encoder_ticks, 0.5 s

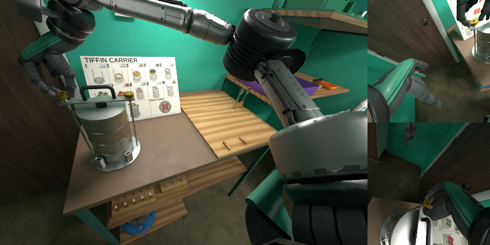R joints 127 27 -100 80 117 -59 -7, 576 12 258, -1 0 -100, 53 85 -1, 19, tips 14 29 124, 23 64 125, 6 64 125, -10 43 56, -22 42 51. L joints 82 62 -32 125 73 -106 47, 458 244 282, 0 0 -100, -100 0 0, 96, tips 15 12 123, 21 -106 124, 4 -106 125, -13 -107 122, -28 -104 102. Torso joints 183. Base. Head -35 29. Camera 163 -52 439, 60 -50 -62, -56 -82 12
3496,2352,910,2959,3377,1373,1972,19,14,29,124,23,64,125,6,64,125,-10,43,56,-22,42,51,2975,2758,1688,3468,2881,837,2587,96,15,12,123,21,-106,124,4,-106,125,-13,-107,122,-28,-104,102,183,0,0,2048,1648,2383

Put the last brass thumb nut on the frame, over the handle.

3497,2354,891,2969,3382,1392,1971,4,16,42,121,22,57,123,6,58,123,-11,43,56,-21,41,51,2974,2758,1688,3468,2880,839,2586,96,15,12,123,21,-106,124,4,-106,125,-13,-107,122,-28,-104,102,184,0,0,2048,1650,2382
